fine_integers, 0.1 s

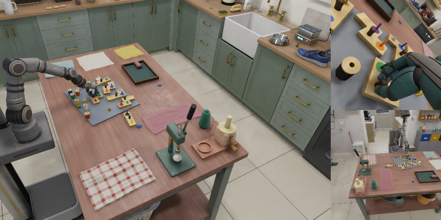R 485 122 44, 0 0 -100, 98 -21 0, 10, tips 13 28 104, 20 50 105, 6 50 105. Base. Camera 222 -1269 1084, 39 65 -65, 87 -48 4
48522,12158,4393,-24443,-19726,-35,973,1288,2760,10433,1993,4957,10507,563,5030,10514,0,0,0

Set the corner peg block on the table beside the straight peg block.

48527,12158,4392,-24443,-19727,-36,0,1375,4095,9942,1904,4380,10314,463,4330,10214,14,-3,-2
